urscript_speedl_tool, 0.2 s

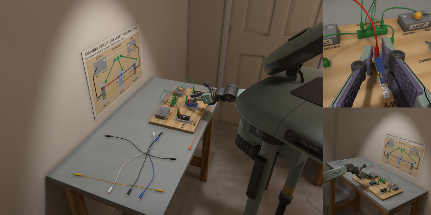R 160 734 1238, -70 45 56, 62 0 78, 14. Base. Camera 823, -1 54 84, 100 2 0

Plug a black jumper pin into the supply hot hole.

speedl(in_tool([0.002, 0.000, -0.003, 0.00, 0.00, 0.00]), a=5)
rq_move(220)
set_base([0.000, 0.000, 0.00])
